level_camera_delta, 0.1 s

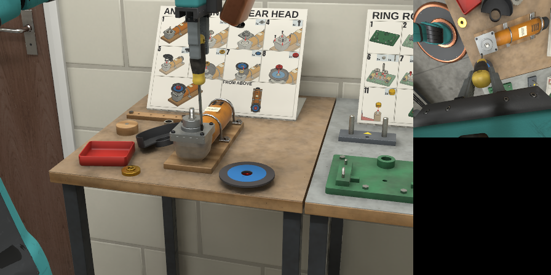R -22 268 1115, 0 100 0, 38 0 92, 31. Camera 532, -1 38 93, 100 3 0

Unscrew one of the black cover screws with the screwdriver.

R500500499500569500491
